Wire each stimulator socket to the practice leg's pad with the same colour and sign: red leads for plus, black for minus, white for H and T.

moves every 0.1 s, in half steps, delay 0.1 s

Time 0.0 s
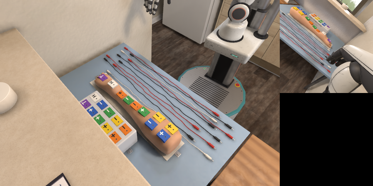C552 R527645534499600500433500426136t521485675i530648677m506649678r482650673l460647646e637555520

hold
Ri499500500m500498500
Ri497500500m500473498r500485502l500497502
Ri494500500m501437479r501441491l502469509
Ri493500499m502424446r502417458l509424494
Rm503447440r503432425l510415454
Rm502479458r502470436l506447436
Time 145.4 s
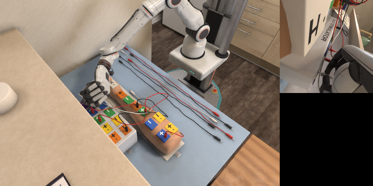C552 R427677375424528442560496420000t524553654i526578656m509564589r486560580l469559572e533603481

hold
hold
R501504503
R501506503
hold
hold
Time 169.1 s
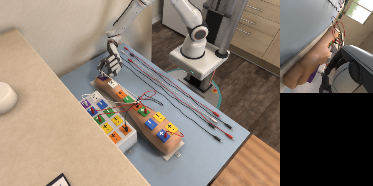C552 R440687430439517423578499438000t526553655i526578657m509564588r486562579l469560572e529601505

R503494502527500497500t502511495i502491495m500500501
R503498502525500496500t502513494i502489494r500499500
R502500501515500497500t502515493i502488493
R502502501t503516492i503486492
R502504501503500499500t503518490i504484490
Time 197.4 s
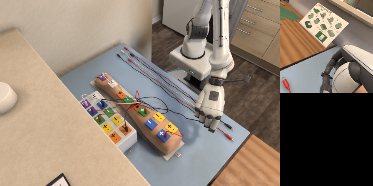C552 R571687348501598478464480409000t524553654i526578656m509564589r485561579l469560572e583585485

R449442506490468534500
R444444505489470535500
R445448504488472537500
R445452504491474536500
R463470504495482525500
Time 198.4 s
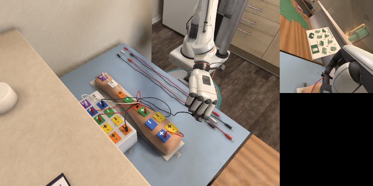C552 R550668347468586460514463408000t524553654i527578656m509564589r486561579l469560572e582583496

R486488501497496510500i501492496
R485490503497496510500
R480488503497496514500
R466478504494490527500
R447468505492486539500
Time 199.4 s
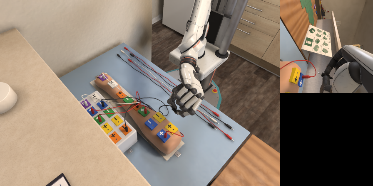C552 R526656347437555446549474417000t524552654i527578656m509564589r486561579l469560571e580583497

R417500501501492556500t503518490i502483489
R421518501502494549500t502516492i502484491
R435528502503496539500t503518490i504483489
R462520502502498522500
hold
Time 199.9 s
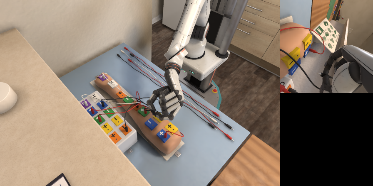C552 R506658346423526442560499420000t524553654i528577656m509564589r486561579l469560571e575584490

Ri504483490
R503498504500502500500t502514494i503487493
Rt502509496i502491495m500500499r500501499
Rt501508497i501493496
Rt501508496
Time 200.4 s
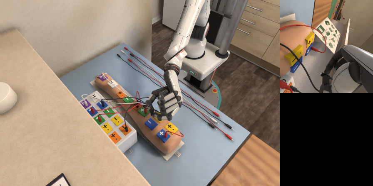C552 R505658346422525442560500420000t525552654i527577657m509564588r486562579l469560571e574585489

Rm500500501r499500500
hold
R503498502
hold
hold
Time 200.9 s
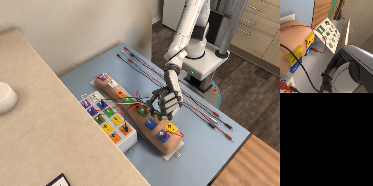C552 R506658346422525442560500420000t525552654i526578657m509564589r485562579l469560571e574585489

hold
R499504502498500499500
R502540501489498496500
R503574502479498493500
R501576503482500495500t501510495i502490494
R500554504t501512494i502488493
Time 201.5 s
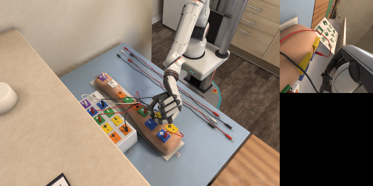C552 R507668346424523440560490421000t525552654i526578657m509564589r485562579l468560572e571586484

R501528503t501509496i502490495m500499501r500499501l501499501
Rt501508497i502491496m500499503r500498503l501499503
Rt501509496m500499503
Rr500500501
Ri501491495m500500499r500501499l501500499
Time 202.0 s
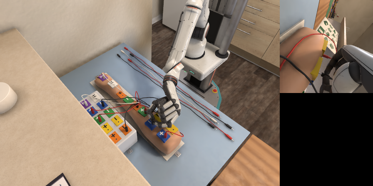C552 R506674346424522439560488421000t524552655i527578657m509563592r485560582l469558574e569589479

R501502503502500501500m500501498r500501498
R501506503504500505500l500501499
R501508503
R499508502
R499506502
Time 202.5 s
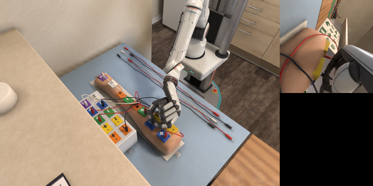C552 R507675346423522440560491420000t524552654i526578657m509564590r486561580l468559573e569589478

hold
hold
R501492503t502511495i502489494m500500499
R501480503t502512495
R499454502m500499500l501500500
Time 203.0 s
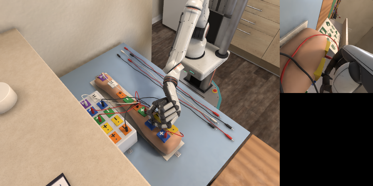C552 R506675346423522440560491420000t524552654i526578657m509564589r486561580l468559573e569589478

R499430502t502509496i502491495m499500500
R500420504t501510496i502490495
R500426504m500501500
R501452503t501508496i502491495m500500501
R501482503t501509496i502490495
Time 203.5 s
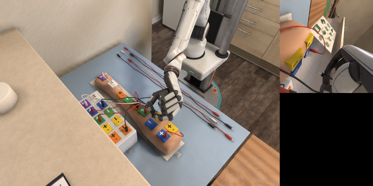C552 R506658346423521440560491420000t524553655i526578657m509564589r486561580l469559573e573585487

hold
hold
Rm500500499
R499522502501500498500
R499562502501500494500
R499582502501500494500t501510495i501489494
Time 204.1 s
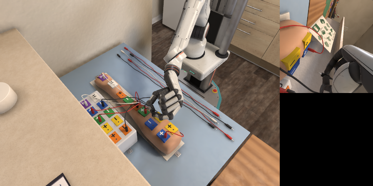C552 R507659346423522440560491420000t524552655i527578657m509564589r486561580l469559573e573585487

R499568502
R501538503t502512494i503488493
Ri502489494r500501499l500500499
Rt501510495
Rt501509496i501490495
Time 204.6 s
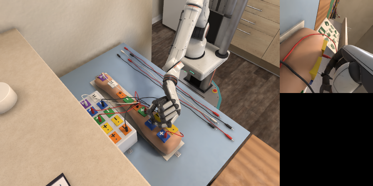C552 R506674346424525440560490420000t524553655i527578657m509564589r486561580l469559573e569588480

R499498502l501500500
R499500502502500501500
R501506503503500502500
R501508503503500502500
R501510503
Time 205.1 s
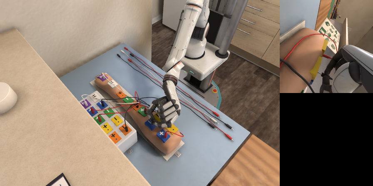C552 R506674346424525440560492420000t524552655i526578657m509564589r486562579l469559572e569588480

R501506503
hold
hold
R501504503t501511495i502489494
R499508502t502513494i503487493
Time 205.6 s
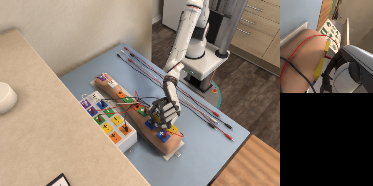C552 R507676346424525441560493420000t524552655i526578657m509564589r486562579l469559572e569588479

R499510502t502515493i503485491
R501512503t503518491i503483489
R501512503t503520490i503480488
R499514502t504522488i505478486
R500518504t504524486i503477484
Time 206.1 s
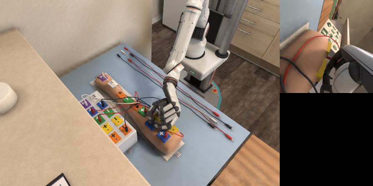C552 R507678346424525440560492420000t523553655i528578657m509564589r486562579l469559572e568589478

R500520504t505524486
R498520503
R498518503
hold
hold
